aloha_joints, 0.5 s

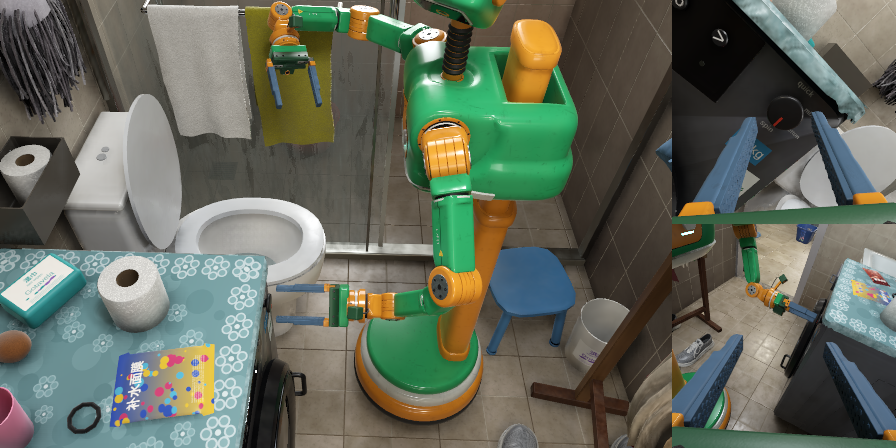R joints 77 52 -67 72 -36 92 -90, 361 -103 1010, -25 88 -41, 93 34 16, 80. L joints 167 127 131 87 79 60 -159, 375 282 782, 100 0 -1, 1 -65 76, 54. Torso joints 739. Camera 240 937 1751, 2 -67 -74, -100 -4 0
[2.911, 2.212, 2.278, 1.518, 1.386, 1.055, -2.775, 0.67, 1.352, 0.913, -1.165, 1.262, -0.621, 1.614, -1.575, 1.00, 0.739]

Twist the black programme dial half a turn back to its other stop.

[2.962, 2.219, 2.286, 1.500, 1.401, 1.004, -2.774, 0.67, 1.352, 0.912, -1.166, 1.261, -0.621, 1.615, -1.576, 1.00, 0.739]
